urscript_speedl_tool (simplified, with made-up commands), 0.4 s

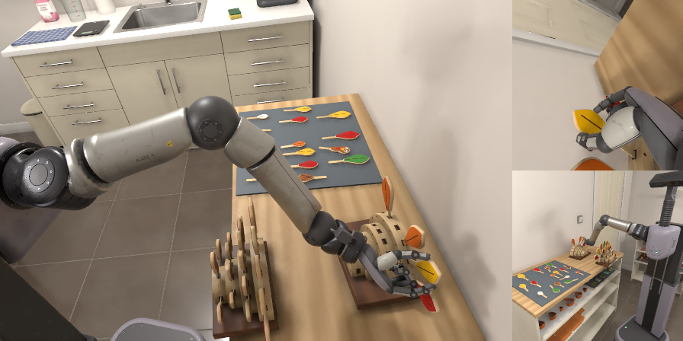R 241 568 327, 96 -24 -12, 10 73 -68, 25, tips 13 13 104, 13 64 105, 5 38 53, -8 35 47. Base. Camera 712, -7 67 74, 99 11 0

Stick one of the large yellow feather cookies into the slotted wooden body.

speedl(in_tool([-0.035, 0.001, -0.011, 0.00, 0.00, 0.00]), a=5)
rq_move(223)
set_thumb([0.001, -0.006, 0.002])
set_index([-0.003, 0.007, 0.002])
set_middle([0.000, 0.000, 0.000])
set_ring([0.000, 0.004, -0.004])
set_base([0.000, 0.000, 0.000])
